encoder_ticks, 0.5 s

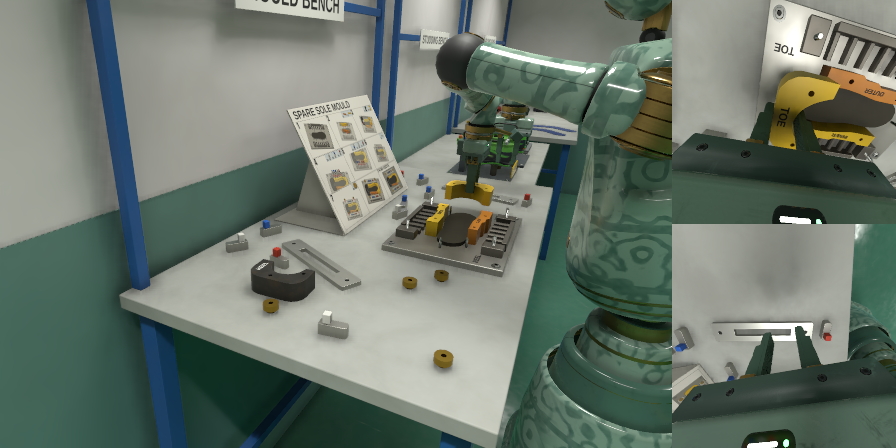R joints 111 91 -101 133 -126 107 98, 349 -381 112, 0 0 -100, -100 -1 0, 31. L joints 114 -11 -108 89 -101 84 -108, 390 -117 90, 0 0 -100, 0 100 0, 28. Torso joints 253. Base. Camera 198 1003 409, 42 -83 -37, -89 -46 3
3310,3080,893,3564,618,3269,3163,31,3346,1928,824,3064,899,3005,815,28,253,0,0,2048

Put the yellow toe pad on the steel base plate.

3310,3078,893,3564,616,3271,3165,31,3332,1925,813,3060,891,2993,822,18,253,0,0,2048
